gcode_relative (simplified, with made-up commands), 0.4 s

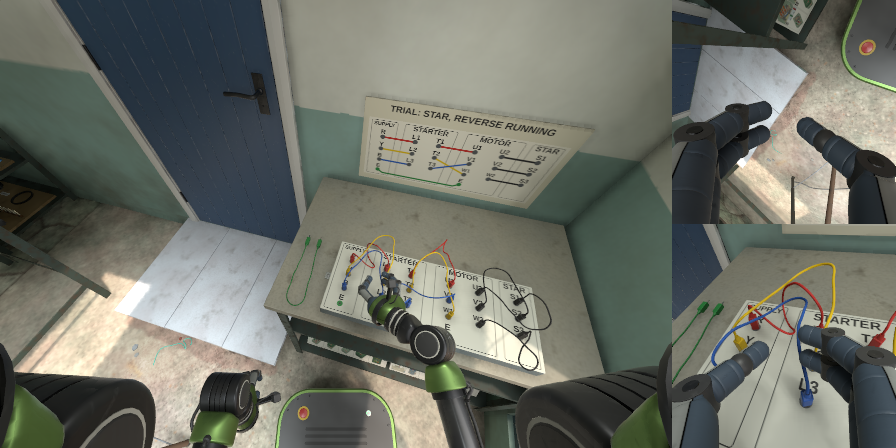R 431 -115 921, 88 5 -47, 6 -100 0, 25, tips 0 -21 146, 12 20 147, -12 20 147. L 191 221 752, 43 7 -90, -89 -16 -44, 21, tips 0 20 145, 12 -19 147, -12 -19 147. Base. Head 0 53. Camera 104 0 1607, 61 0 -80, 0 -100 0

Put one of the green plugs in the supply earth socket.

T1 G91 G1 X48.1 Y24.7 Z15.6 A-15.1 B-4.7 C15.2 S24.4
T2 G91 G1 X-0.2 Y0.0 Z0.0 A0.0 B0.0 C0.0 S21.2
